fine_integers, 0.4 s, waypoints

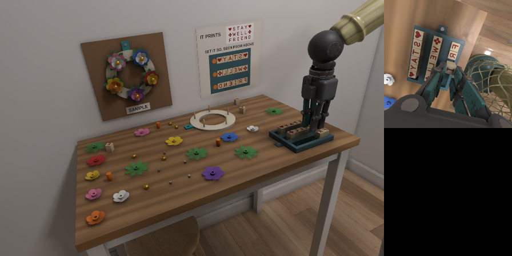R 516 -273 861, 0 0 -100, -99 16 0, 19. Base. Camera 123 391 1235, 77 -44 -46, -53 -84 -9
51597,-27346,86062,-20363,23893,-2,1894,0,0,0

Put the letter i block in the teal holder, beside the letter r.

51650,-27441,85507,-20303,23941,-75,1117,-5,12,-2
